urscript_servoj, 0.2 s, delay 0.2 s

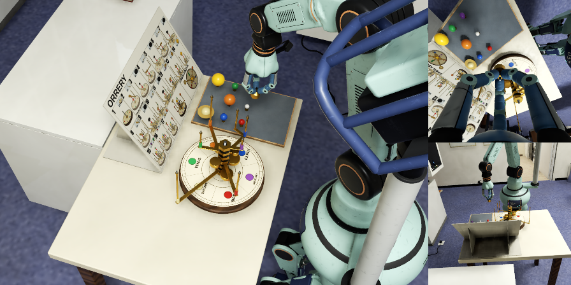R joints 34 6 121 6 46 -155, 311 -209 237, 0 0 -100, -46 89 0, 5, tips 0 -10 146, 9 6 146, -9 5 146. Torso joints 277. Base. Camera 113 698 1265, 19 -54 -82, -92 -38 4
servoj([0.5874, 0.1057, 2.1151, 0.1039, 0.8049, -2.7087])
rq_move(247)
set_thumb([0.000, -0.010, 0.146])
set_index([0.009, 0.006, 0.146])
set_middle([-0.009, 0.005, 0.146])
set_torso([0.277])
set_base([0.000, 0.000, 0.0000])

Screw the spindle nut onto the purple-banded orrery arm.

servoj([0.3390, -0.0128, 2.1791, 0.0526, 0.8384, -2.6753])
rq_move(255)
set_thumb([0.000, 0.000, 0.141])
set_index([-0.004, -0.002, 0.139])
set_middle([0.004, -0.002, 0.138])
